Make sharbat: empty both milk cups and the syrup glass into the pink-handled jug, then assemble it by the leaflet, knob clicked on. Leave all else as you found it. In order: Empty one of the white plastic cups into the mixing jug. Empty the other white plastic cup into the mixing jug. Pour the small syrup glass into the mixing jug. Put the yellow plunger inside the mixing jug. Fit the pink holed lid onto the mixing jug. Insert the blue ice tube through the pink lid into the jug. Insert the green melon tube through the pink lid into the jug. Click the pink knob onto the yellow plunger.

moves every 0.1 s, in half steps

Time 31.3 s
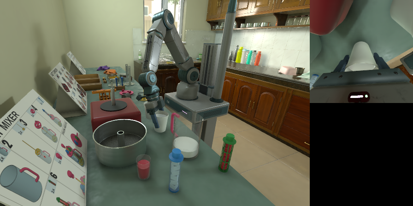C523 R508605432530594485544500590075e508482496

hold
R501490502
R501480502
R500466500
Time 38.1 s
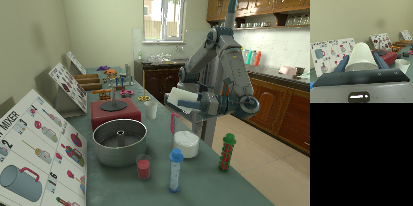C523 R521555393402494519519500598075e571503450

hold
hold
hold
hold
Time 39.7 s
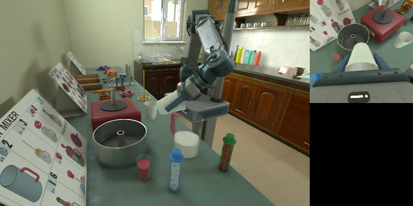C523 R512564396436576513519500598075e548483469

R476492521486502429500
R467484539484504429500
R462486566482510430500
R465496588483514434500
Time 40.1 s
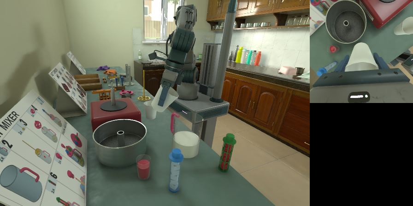C523 R506561403481598504523500597075e535476483

R478516601483516440500
R491536603485518446500
R505562592487520456500
R511586574488518466500
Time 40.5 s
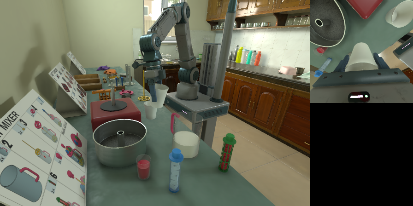C523 R503568423519598492535501594075e529472498

R517606554492514477500
R519614536495510485500
R516612522497506492500
R514602514499504496500
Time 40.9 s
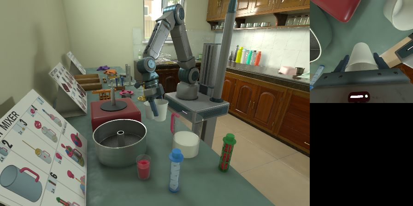C523 R506591431530594485543500590075e521475496

R510580509
R506556504e466524482
R500532500
R500516500
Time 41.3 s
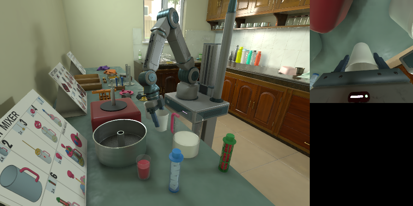C523 R508604432531594485544500590075e514480492

hold
hold
hold
R498500501500500500536
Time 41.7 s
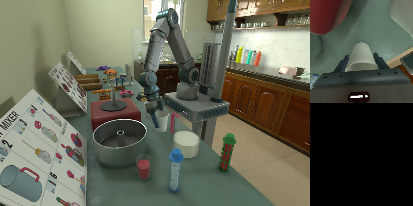C523 R508604432531594485544500590075e513480492

hold
hold
hold
R500498500
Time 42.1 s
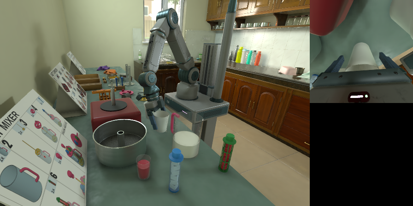C523 R508604433531594485544500590110e513481492

R498488501
R494474502
R489450504
R481430500
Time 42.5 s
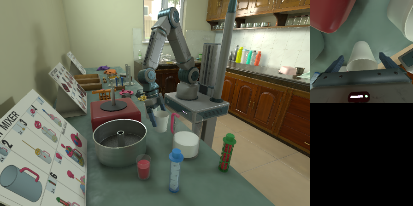C523 R506599433531594485544500590110e516478494

R477418483
R473420459501500502500
R470436426503502503500
R469456399503508503494
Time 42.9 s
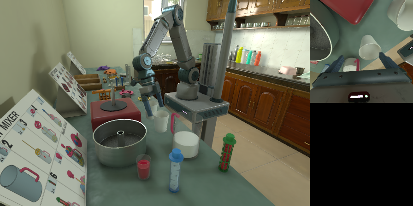C523 R501583425529595485544500590110e520476495

R468476380504520505500
R468488371502530506494
R468498367501540504500
R468506367499546503494
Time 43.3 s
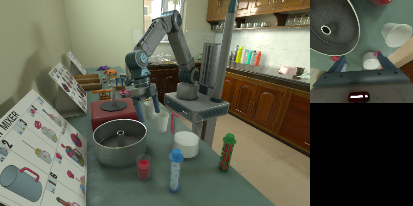C523 R494580399523596483561499579098e517485480

R472516366497544499500
R479522367495538498493
R483530379492528496500
R489534396492518496500
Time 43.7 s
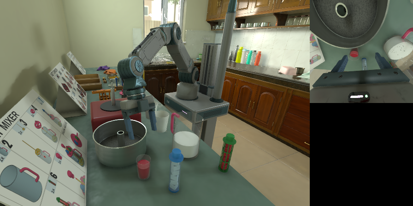C523 R490583374519595477579499562085e514501462

R494530428493512498500
R497524455
R499514479
R499506492
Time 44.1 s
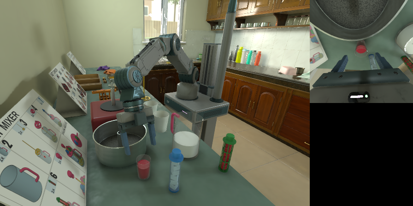C523 R489588361519594472583500556085e514511455

hold
hold
hold
R498500501
